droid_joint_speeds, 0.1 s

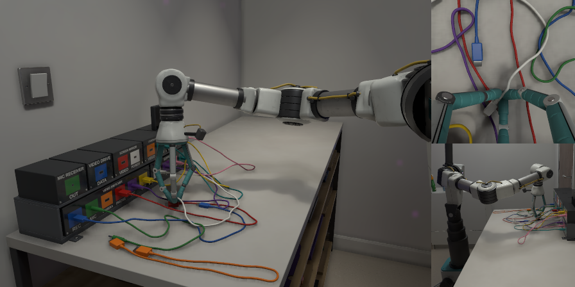R joints 83 42 -66 79 -97 101 157, 620 -188 29, -5 11 -99, 54 84 7, 0, tips 0 -8 199, 3 2 199, -5 4 199. Torso joints 247. Base. Camera 199 548 393, 37 -89 -25, -93 -38 -1

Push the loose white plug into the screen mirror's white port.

[-0.01, -0.07, 0.04, -0.28, 0.16, 0.09, -0.16, 0.95, 0.000, -0.022, 0.008, 0.033, 0.017, 0.002, -0.025, 0.013, 0.004, 0.000, 0.000, 0.000, 0.00]
